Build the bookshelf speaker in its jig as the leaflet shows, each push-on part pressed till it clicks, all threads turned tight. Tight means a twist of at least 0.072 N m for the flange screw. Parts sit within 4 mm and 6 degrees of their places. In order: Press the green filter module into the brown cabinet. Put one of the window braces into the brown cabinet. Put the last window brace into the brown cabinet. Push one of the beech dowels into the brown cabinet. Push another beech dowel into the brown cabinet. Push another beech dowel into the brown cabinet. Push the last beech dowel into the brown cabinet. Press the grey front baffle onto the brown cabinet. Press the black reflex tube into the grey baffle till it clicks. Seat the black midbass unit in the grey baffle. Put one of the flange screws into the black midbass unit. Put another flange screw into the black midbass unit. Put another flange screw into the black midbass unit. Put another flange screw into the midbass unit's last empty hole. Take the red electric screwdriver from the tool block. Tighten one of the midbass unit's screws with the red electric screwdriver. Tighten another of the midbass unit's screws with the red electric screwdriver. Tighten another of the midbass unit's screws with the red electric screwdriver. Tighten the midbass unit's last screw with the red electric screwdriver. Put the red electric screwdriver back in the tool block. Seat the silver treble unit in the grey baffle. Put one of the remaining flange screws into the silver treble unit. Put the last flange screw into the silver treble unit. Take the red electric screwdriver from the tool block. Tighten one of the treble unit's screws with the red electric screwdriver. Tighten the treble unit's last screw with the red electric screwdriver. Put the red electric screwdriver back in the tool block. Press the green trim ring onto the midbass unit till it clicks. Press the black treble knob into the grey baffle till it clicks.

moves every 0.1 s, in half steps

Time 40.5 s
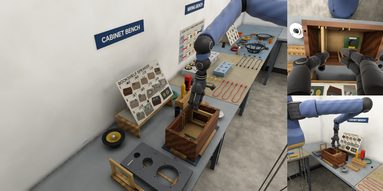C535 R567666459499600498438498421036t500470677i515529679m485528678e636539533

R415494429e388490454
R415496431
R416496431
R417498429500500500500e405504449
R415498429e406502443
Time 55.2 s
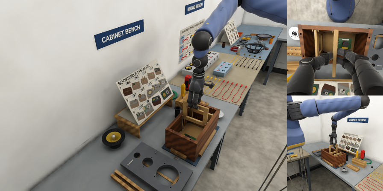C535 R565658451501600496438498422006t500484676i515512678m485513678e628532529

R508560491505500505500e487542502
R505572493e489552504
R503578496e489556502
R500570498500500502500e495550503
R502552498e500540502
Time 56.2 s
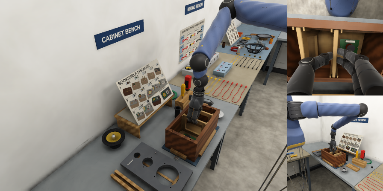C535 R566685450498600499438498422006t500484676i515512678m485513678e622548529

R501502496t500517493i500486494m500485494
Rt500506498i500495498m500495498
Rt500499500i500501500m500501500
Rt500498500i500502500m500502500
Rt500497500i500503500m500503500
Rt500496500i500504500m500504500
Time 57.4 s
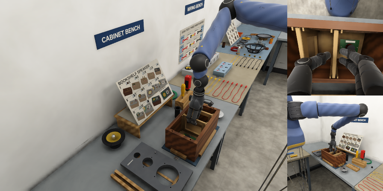C535 R566685450498600499438498422026t500475676i515524678m485523678e622548529

R500470498
R500442498t500503501i500495500m500495500
R501428506500504500500t500504501
R503434519500508500500t500505500e537456510
R503448543500516498500t500506498i500495499m500495499e552466517
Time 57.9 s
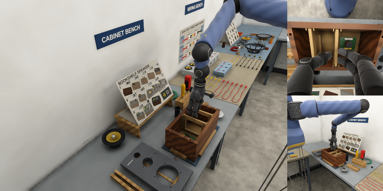C535 R566673452498600499436498424018t500479677i515519678m485519678e628540530

R502468569500526498500t500501500i500499500m500499500e567486522
R505490590500532500500e579502524
R505502598500536500500
R509510599500538500500
R512516597500538500500
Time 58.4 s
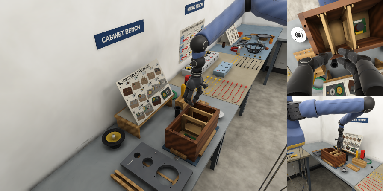C535 R568671479498600499414498449015t500480677i515518678m485518678e647540536

R514518596502536500500e572516516
R518518596502536500500e565514511
R522520597502536502500e567518510
R528528596502538502500e569522510
R535536591502536500500e565526509
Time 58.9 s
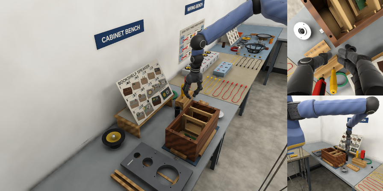C535 R572677503497600499403497477015t500480677i515518678m485518678e666544539

R542546584500534500500e562528507
R547558569500532502500
R549570555502528502500
R545582534502522500500
R535588518502516500500
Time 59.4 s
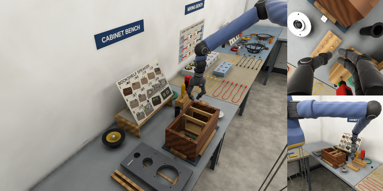C535 R585697521497600500400498506015t500480677i515518678m485518678e678553540

R519578505
R508558499502502502500e500540500
R503530496e504528499
hold
hold
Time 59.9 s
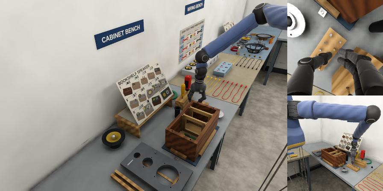C535 R587707522497600500400497508015t500480677i515518678m485518678e678560540

hold
R501508496
R503522494
R503526492
R503522494
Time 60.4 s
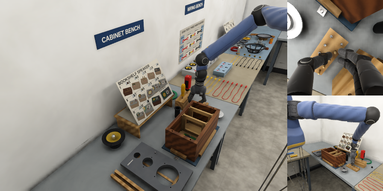C535 R587712521497600500400497508015t500480677i515518678m485518678e677562540

R503512496
hold
hold
Rt500504500i500496500m500496500
Rt500505500i500495500m500495500
Rt500505500i500495500m500495500
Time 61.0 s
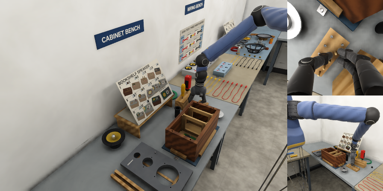C535 R588714521497600500400497508009t500483677i515515678m485515678e676563540

Rt500505500i500494500m500494500
Rt500505500i500495500m500495500
Rt500505500i500494500m500495500
Rt500501499i500498499m500499499
Rt500503498i500496498m500498499
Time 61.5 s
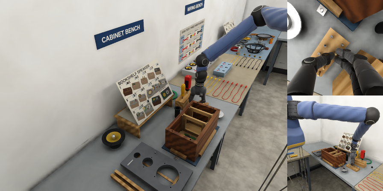C535 R588714521497600500400497508000t500488677i515510679m485508678e676563540

Rt500504497i500496497m500498498
Rt500503499i500497499m500499500
Rt500501500i500498499
Rm500501500
Ri500497499
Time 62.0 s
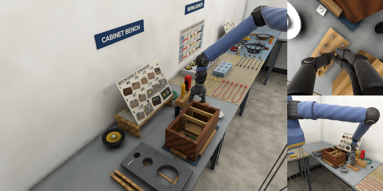C535 R587714521496600500400496508000t500489676i515510678m485507677e676563540

R500494498
R500480498
R501462496
R500452490
R497448481e506482501
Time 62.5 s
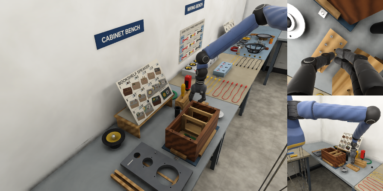C535 R587708520496600500400496508000t500488676i515510678m485508677e679561540

R492434466498500500500e504478501
R488420453496500501500
R487414445t500503499i500496499m500499500
R487412443498500500500m500498500e498472502
R484412442498500500500t500504499i500495498e494468499
